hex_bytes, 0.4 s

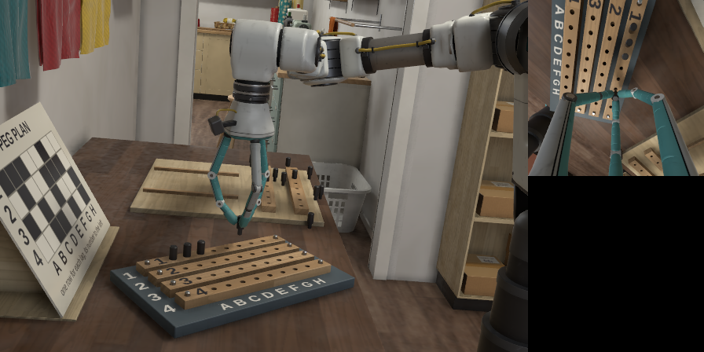R -6 370 1035, 0 100 0, -38 0 93, 9, tips 0 -11 199, 9 5 199, -10 5 199. Base. Camera 453, 2 27 96, 100 -9 0

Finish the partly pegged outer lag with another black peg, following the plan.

7FC7FA81C800800800FFF800800800800800800800800800800800800
